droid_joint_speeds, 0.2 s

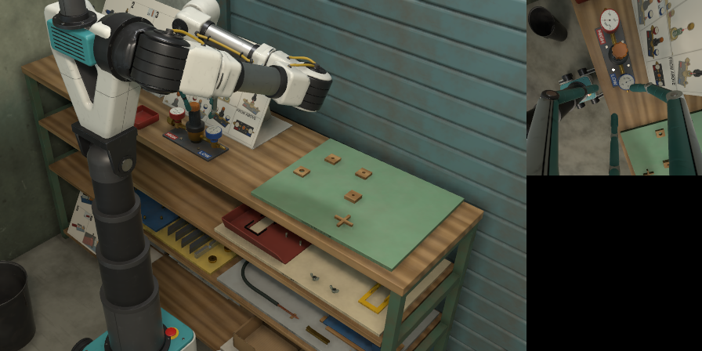R joints 65 23 -80 129 70 -102 152, 383 51 1025, 2 5 -100, 65 -76 -3, 70, tips 0 -41 200, 36 20 199, -35 21 199. Torso joints 497. Base. Camera -761 -1120 1971, 62 52 -59, 64 -77 1

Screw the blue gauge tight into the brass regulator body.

[0.33, -0.04, -0.21, 0.22, 0.31, 0.06, 0.39, 0.60, 0.000, 0.000, 0.000, 0.000, 0.000, 0.000, 0.000, 0.000, 0.000, 0.000, 0.000, 0.000, 0.00]
